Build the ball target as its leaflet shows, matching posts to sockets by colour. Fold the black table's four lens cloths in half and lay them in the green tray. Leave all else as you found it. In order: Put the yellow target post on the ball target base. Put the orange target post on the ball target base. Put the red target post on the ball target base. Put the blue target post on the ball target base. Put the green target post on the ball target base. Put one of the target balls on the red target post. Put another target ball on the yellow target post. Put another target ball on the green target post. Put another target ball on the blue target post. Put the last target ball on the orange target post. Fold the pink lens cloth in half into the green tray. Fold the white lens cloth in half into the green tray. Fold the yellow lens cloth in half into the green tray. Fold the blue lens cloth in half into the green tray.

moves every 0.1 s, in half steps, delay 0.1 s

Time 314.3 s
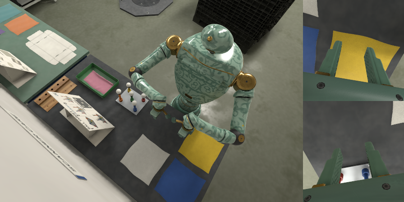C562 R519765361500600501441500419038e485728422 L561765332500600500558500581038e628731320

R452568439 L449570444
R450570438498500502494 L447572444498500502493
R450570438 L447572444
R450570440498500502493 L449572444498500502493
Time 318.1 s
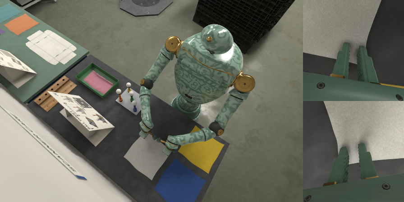C562 R504808344500600499441499419014e503745416 L545809317499600499558501581015e614749338

R530506540 L528506537
R528506539 L528506537500500498500
R528506539 L528506537
R526506537 L526506535
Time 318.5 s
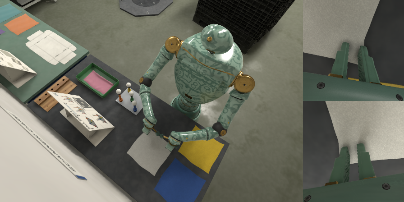C562 R509808351499600499441499419014e501749423 L550809324499600499558501581016e620752338

R523504532502500498503 L525506531
R519506528 L519506528
R517506521 L517506521
R513506517 L511504516
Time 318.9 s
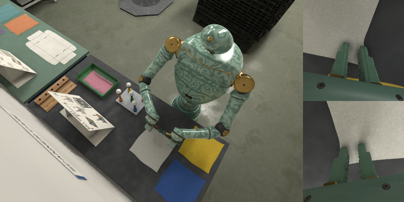C562 R513808357499600499441499419017e499751428 L554809330499600499558501581016e626755339

R508506512 L508504512
hold
hold
hold
R503488507 L503488505
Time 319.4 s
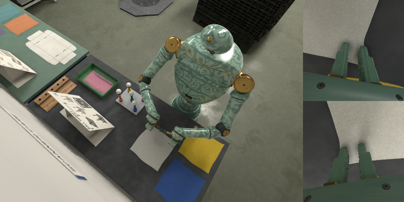C562 R513808357500600499441499419017e499751429 L555809331500600499558501581016e626755339

R501470504502498498504 L504470503502500500504
R493454493 L495454491
R483454481502500500509 L486454477502500498509
R472466465 L472464461
